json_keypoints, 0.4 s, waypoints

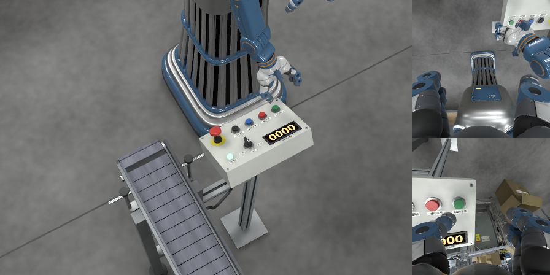R 544 -115 123, 45 24 -86, -11 97 21, 74, tips 0 -51 116, 15 46 118, -15 46 118. L 448 13 401, 0 0 -100, 0 -100 0, 115, tips 0 72 116, 15 -71 117, -15 -71 117. Camera 1276 -778 1913, -36 19 -91, 48 87 -1
{"right": {"points": [489.7, -143.2, 226.6, 548.9, -160.7, 113.4, 538.4, -69.0, 133.0], "thumb": [0.0, -50.5, 116.3], "index": [15.4, 46.4, 117.6], "middle": [-15.1, 46.4, 117.7]}, "left": {"points": [448.4, 13.5, 521.3, 448.1, -53.8, 401.3, 448.2, 80.8, 401.3], "thumb": [0.0, 72.0, 115.6], "index": [15.2, -70.7, 117.3], "middle": [-15.2, -70.7, 117.3]}}

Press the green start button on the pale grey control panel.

{"right": {"points": [479.0, -184.5, 287.5, 540.3, -221.2, 169.9, 525.0, -90.5, 198.2], "thumb": [0.0, -71.5, 115.2], "index": [15.4, 70.3, 116.8], "middle": [-15.1, 70.6, 116.9]}, "left": {"points": [447.5, 13.3, 521.5, 447.4, -54.0, 401.5, 447.4, 80.6, 401.5]}}
